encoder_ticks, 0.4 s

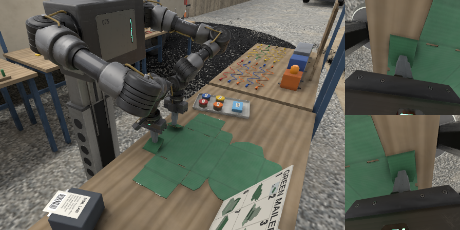R joints 77 6 -116 117 -65 -26 108, 328 -47 842, 0 11 -99, -100 1 0, 0. L joints 78 17 -118 123 -62 -28 96, 334 114 843, 0 -11 -99, 100 -7 0, 0. Torso joints 815. Base. Camera 784 -698 1483, -41 73 -54, 86 50 2
2922,2119,730,3383,1311,1749,3277,0,2935,2245,705,3442,1347,1735,3141,0,815,0,0,2048

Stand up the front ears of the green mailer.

2997,2222,721,3491,1277,1791,3181,0,3012,2361,697,3512,1312,1788,2998,0,813,0,0,2048
